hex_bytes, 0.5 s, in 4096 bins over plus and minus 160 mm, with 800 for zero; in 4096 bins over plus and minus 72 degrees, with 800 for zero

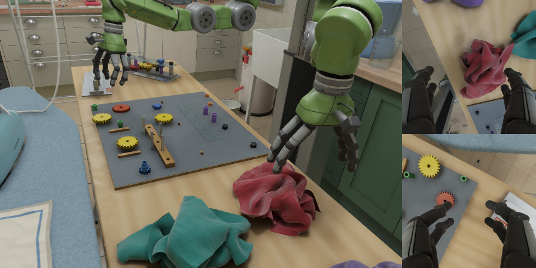R -290 360 983, -13 98 -15, -77 -1 64, 62, tips 18 -39 147, 18 39 147, -18 39 147, -18 -39 147. L 231 332 492, 0 100 0, -100 0 -9, 126, tips 18 74 147, 18 -74 147, -18 -74 147, -18 74 147. Base. Camera 454, 2 49 87, 100 -4 0

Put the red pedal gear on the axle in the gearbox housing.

87E5299518196FC71F808800800800800800800800800800800800800805800803800800800000800800800800800800800800800800800800800800800
